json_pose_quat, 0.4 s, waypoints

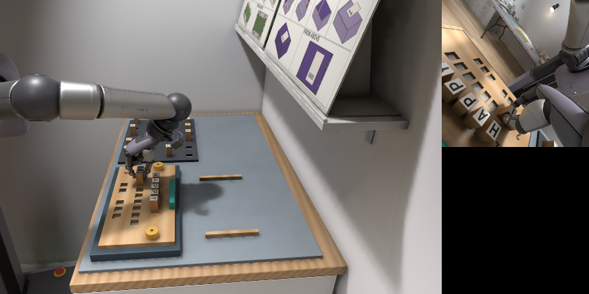R 418 -282 69, -2 1 -100, -99 15 2, 5, tips 13 27 104, 13 52 105, 5 38 53, -9 35 47. Base. Camera 389 -1061 552, 26 84 -47, 96 -28 3
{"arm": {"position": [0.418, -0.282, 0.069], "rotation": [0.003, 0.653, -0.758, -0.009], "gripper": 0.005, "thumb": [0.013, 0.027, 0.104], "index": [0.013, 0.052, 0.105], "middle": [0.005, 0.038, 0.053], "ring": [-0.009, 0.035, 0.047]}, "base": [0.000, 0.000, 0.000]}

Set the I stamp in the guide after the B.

{"arm": {"gripper": 0.012, "thumb": [0.013, 0.021, 0.104], "index": [0.013, 0.058, 0.106], "middle": [0.005, 0.038, 0.054], "ring": [-0.009, 0.035, 0.048]}}
